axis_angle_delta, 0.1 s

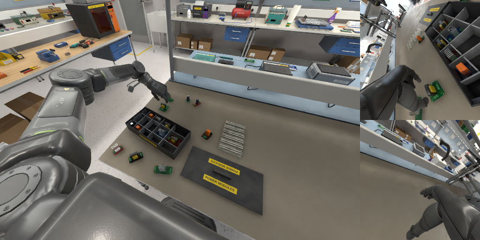R 381 -423 1173, 0 0 -100, 88 -48 0, 96, tips 15 -12 123, 21 106 124, 4 106 125, -13 107 122, -28 104 102. L 557 367 924, 26 -3 -97, 3 100 -2, 28, tips 15 -17 124, 15 -77 125, 7 -44 74, -10 -40 66, -22 -39 60. Base. Head 23 49. Camera 70 31 1420, 59 26 -76, 40 -92 -1

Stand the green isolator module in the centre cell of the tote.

left position: 0.0 -0.1 -0.2; gripper: 2.8; thumb: 0.0 0.1 0.0; index: 0.0 0.0 0.0; middle: 0.0 0.0 0.0; ring: 0.0 0.0 0.0; little: 0.1 0.0 -0.1
base: 0.0 0.0 0.0
